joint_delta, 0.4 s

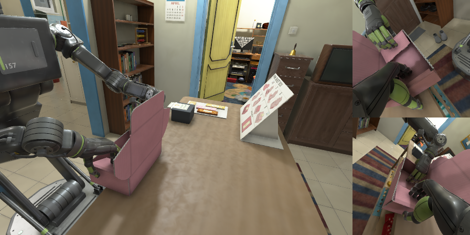R joints 37 31 -35 89 74 -71 -49, 497 -123 842, 10 9 -99, 25 96 11, 47, tips 15 15 125, 21 77 126, 4 76 125, -12 76 121, -27 80 109. L joints 49 13 -42 58 69 -81 -69, 526 65 790, 1 7 -100, 6 100 7, 85, tips 15 4 125, 21 -96 126, 5 -95 125, -12 -91 121, -27 -91 109. Torso joints 419. Base. Camera 820 -457 1240, -25 85 -45, 95 31 5

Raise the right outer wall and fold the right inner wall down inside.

R522484479452509480436492t500506500i500496500m500499501r500495500l500493499 L500495488490485502505499t500499500i500499500m500501501r500500500l500498500 B500500500
